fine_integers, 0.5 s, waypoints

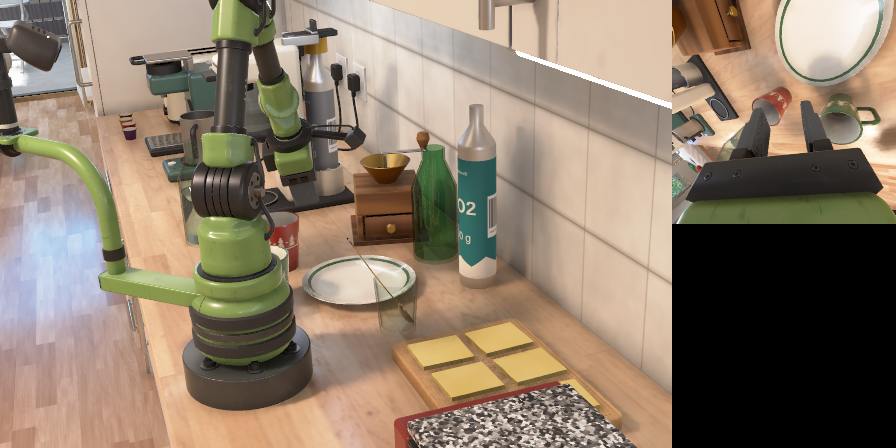R 276 52 183, 42 7 -90, -78 -48 -40, 40. Camera -893 -658 653, 81 46 -37, 47 -88 -7
27613,5195,18320,-24306,14196,-4857,4037

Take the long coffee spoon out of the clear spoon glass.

26390,973,15669,-19904,21886,-8780,4037
